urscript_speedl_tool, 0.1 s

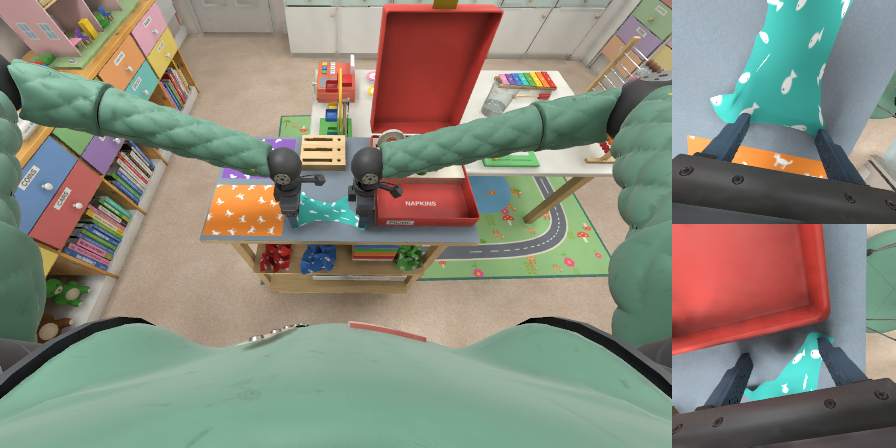R 79 680 424, -1 100 0, -1 0 -100, 80. L -125 679 424, 0 100 0, 0 0 -100, 80. Base. Head 0 60. Camera 1453, 0 87 49, 100 0 0

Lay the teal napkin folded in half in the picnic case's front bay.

speedl(in_tool([0.000, 0.000, 0.000, 0.00, 0.00, 0.00]), a=5) # right
rq_move(63) # right
speedl(in_tool([0.005, 0.004, -0.001, 0.00, 0.05, -0.07]), a=5) # left
rq_move(62) # left
set_base([0.000, 0.000, 0.00])
set_head([0.00, 0.00])
